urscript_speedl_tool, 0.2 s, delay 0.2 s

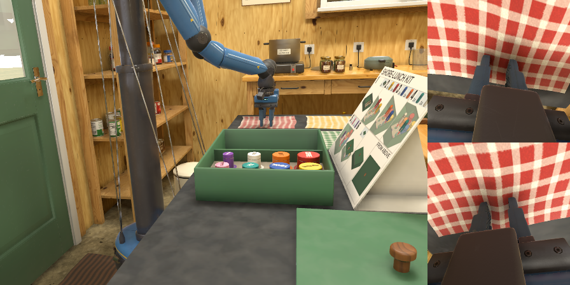R 209 344 1499, 0 100 0, 98 0 -21, 29. L 243 343 1666, 0 100 0, -98 0 21, 27. Base. Camera 357, -1 27 96, 100 5 0

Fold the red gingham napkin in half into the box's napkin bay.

speedl(in_tool([0.000, 0.000, 0.000, 0.00, 0.00, 0.00]), a=5) # right
rq_move(190) # right
speedl(in_tool([0.000, -0.002, 0.000, 0.00, 0.00, 0.00]), a=5) # left
rq_move(193) # left
set_base([0.000, 0.000, 0.00])
